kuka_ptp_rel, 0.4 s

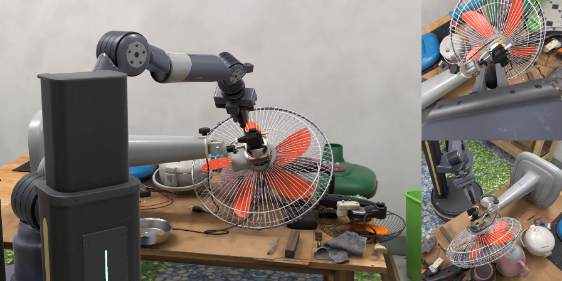R joints 81 40 55 27 48 142, 236 -660 359, 42 -55 -72, -81 -58 -3, 21. Torso joints 321. Camera -1120 416 683, 79 -57 -22, -58 -82 1

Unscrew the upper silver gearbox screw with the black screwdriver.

PTP_REL {A1 0.20, A2 -0.56, A3 0.41, A4 0.60, A5 -0.22, A6 16.86}
GRIP(0.2)
